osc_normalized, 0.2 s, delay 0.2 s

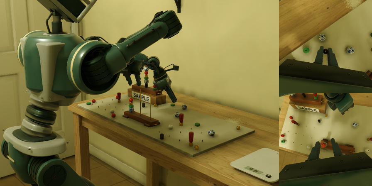R 431 56 178, 46 21 -86, 42 -91 1, 36. L 645 13 67, 33 -37 -87, -75 -66 0, 15. Base. Camera -619 -1265 590, 61 75 -26, 77 -63 -1

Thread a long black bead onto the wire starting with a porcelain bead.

[0.148, -0.258, -0.019, 0.001, 0.000, -0.012, 0.35, -0.150, 0.040, 0.095, -0.002, -0.006, 0.058, 0.80, 0.000, 0.000, 0.000]
